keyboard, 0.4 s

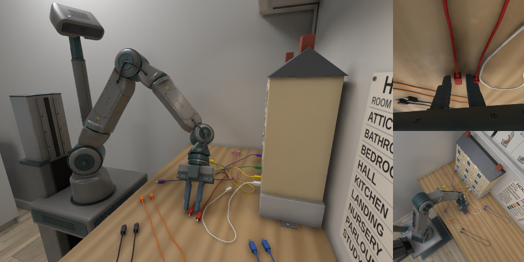R -20 370 501, -16 80 -58, 97 0 -25, 23. Base. Camera 1268, 0 26 96, 100 2 0

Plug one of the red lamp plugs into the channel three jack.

> x23
